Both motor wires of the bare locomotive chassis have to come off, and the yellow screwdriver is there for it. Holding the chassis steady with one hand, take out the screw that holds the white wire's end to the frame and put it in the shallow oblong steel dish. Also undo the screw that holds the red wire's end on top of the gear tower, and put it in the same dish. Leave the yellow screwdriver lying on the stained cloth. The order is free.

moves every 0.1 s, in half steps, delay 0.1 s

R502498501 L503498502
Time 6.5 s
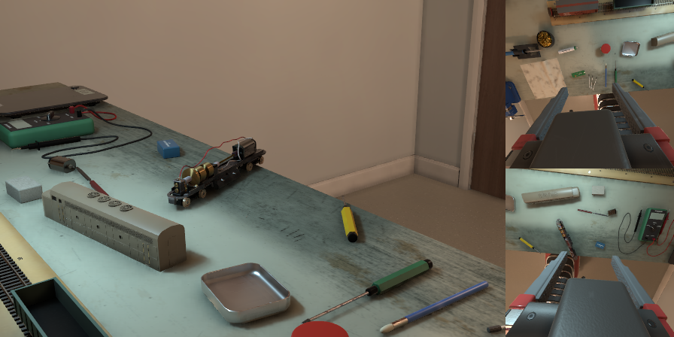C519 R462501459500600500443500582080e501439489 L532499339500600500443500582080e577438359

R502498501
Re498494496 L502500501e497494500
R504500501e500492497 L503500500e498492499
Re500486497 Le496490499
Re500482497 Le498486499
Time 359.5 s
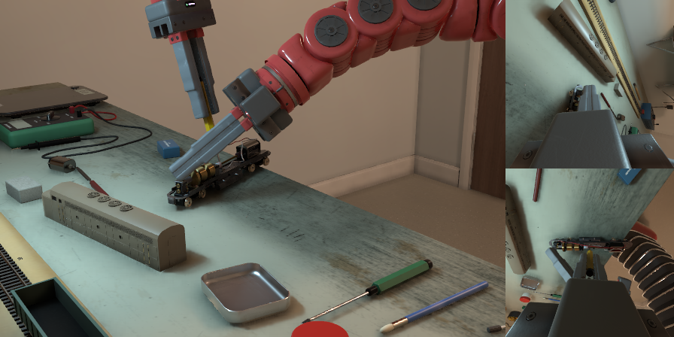C519 R485553448522597486560498580010e502457482 L475565425422557473439422511000e579519443

R504500498499486502500
hold
hold
hold
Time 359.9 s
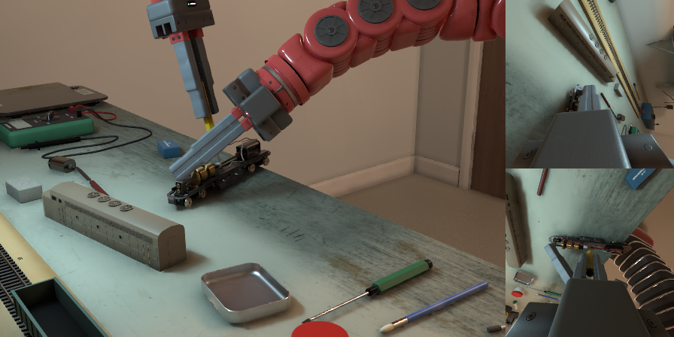C519 R485553448522597486552500585010e501456482 L475565425422557473439422511000e578519443

R504500498500498500500
hold
R504500498499490502500
R504500498495482503500
R506500499493476505500
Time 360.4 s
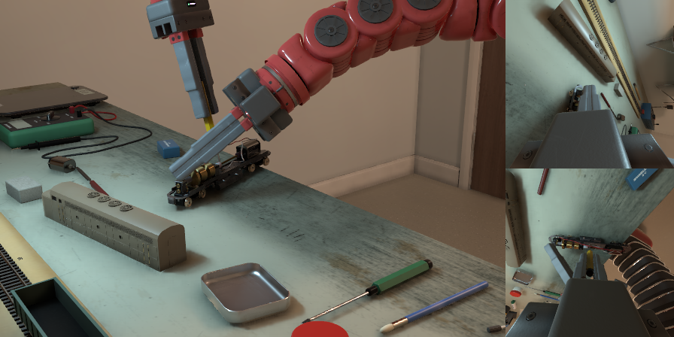C519 R485553448522597487551500586010e501456482 L475565425422557473439422511000e578519443

R504500498493472505500
R502500497495472503500e496500492
R501500498493472502500
hold
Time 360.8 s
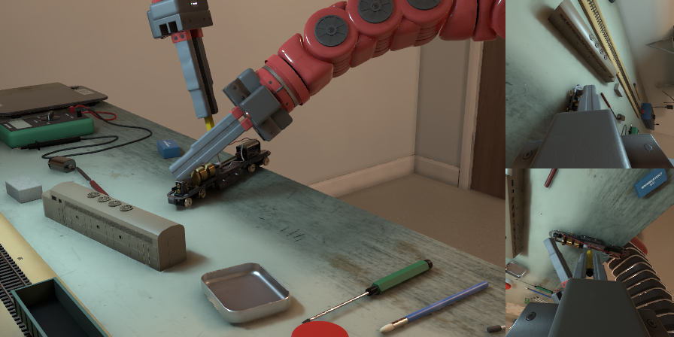C519 R485553448521597487536505593010e501457482 L475565425422557473439422511000e579519443

hold
hold
hold
hold
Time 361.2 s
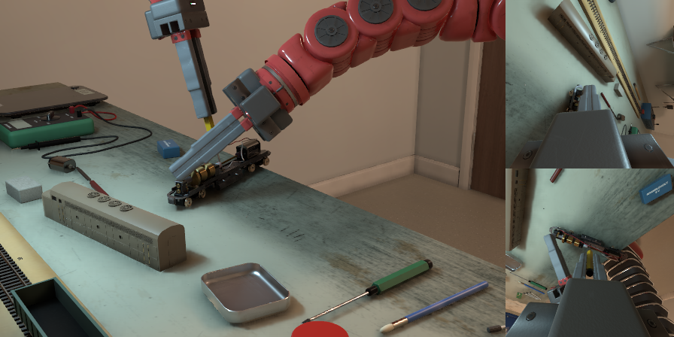C519 R485553448522597486531506595010e501457482 L475565425422557473439422511000e579519443

R503498500
R501496498
R500494500
R500492500
hold
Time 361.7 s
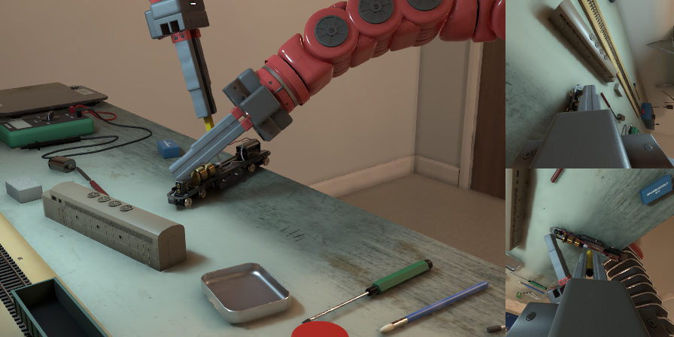C519 R484553448522597486530507595010e501457482 L475565425422557473439422511000e579519443

hold
hold
hold
R499496502
hold
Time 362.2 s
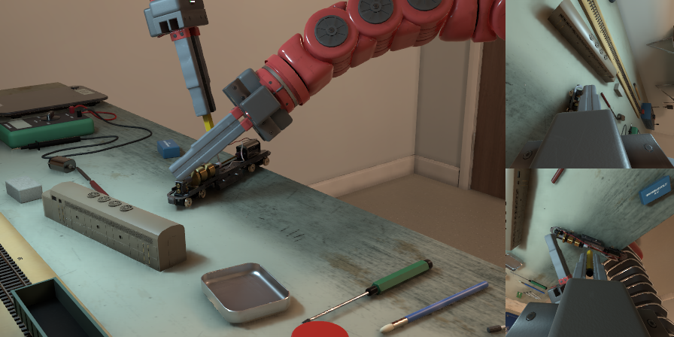C519 R484552448522597486530507595010e501456483 L475565425422557473439422511000e579519443

R499496502
hold
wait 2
R502498501501510498500
R502498501504522495500
